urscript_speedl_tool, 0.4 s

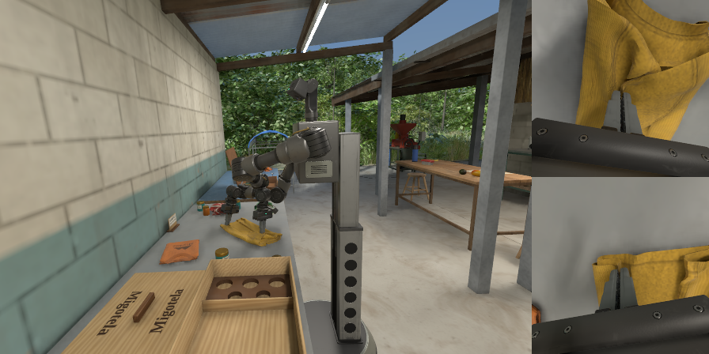R -277 580 1509, -25 96 -9, 72 25 64, 3. L -50 573 1342, -8 99 -7, -74 -10 -66, 3. Base. Camera 602, -1 19 98, 100 5 0

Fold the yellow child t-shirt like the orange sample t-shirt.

speedl(in_tool([0.000, 0.000, 0.000, 0.00, 0.00, 0.00]), a=5) # right
rq_move(198) # right
speedl(in_tool([0.000, 0.000, 0.000, 0.00, 0.00, 0.00]), a=5) # left
rq_move(200) # left
set_base([0.000, 0.000, 0.000])
